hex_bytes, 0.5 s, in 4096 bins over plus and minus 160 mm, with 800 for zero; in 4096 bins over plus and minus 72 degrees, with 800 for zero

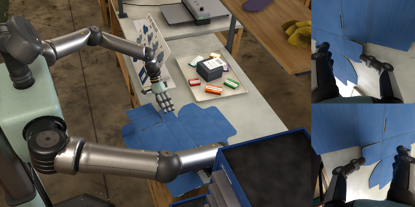R 208 1209 777, -23 85 48, -36 -53 77, 70, tips 0 -3 139, 23 84 142, 0 84 142, -23 84 142. L 30 1207 1146, 23 85 -48, -37 53 76, 68, tips 0 1 137, 23 -84 142, 0 -85 141, -23 -84 141. Base. Camera 1225, 0 72 70, 100 1 0

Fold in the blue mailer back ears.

80B8A37858307FE8019258008B97C480080080080080080080080080080B75777C7D68037FC926800783815800800800800800800800800800800800800
